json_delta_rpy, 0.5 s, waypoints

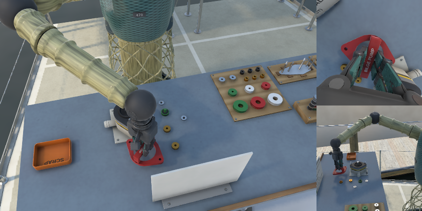R 855 -24 88, -1 -1 -100, -61 -79 1, 21. Base. Camera 1305 -16 879, -62 6 -78, 10 100 0

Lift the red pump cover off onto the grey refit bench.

{"arm": {"position": {"x": 2.1, "y": -0.2, "z": -42.8}, "rotation": {"roll": 0.0, "pitch": -0.5, "yaw": 0.6}, "grip": 0.00}}
